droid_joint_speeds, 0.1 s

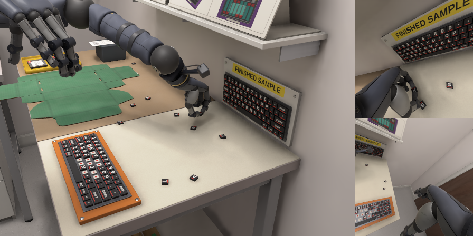R joints 110 13 -81 97 -106 96 -99, 517 34 313, 0 0 -100, 100 0 0, 96, tips 15 -12 123, 21 106 124, 4 106 125, -13 107 122, -28 104 102. L joints 85 45 -103 65 54 -72 107, 674 451 31, 13 -3 -99, -31 -95 -1, 4, tips 18 -32 107, 18 -59 108, 6 -44 69, -9 -40 61, -21 -40 55. Torso joints 681. Base. Camera 891 -382 485, -29 83 -47, 95 32 0

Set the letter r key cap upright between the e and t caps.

[0.01, 0.01, 0.01, -0.01, 0.01, 0.00, -0.02, 0.00, 0.000, 0.000, 0.000, 0.000, 0.000, 0.000, 0.000, 0.000, 0.000, 0.000, 0.000, 0.000, 0.000, 0.000, 0.000, 0.06, 0.64, 0.04, 0.96, -0.07, 0.79, -1.24, 1.00, 0.000, 0.000, 0.000, 0.000, 0.000, 0.000, 0.000, -0.001, -0.012, 0.000, -0.001, -0.011, 0.000, 0.000, 0.000, -0.009, 0.000, 0.000, 0.00]
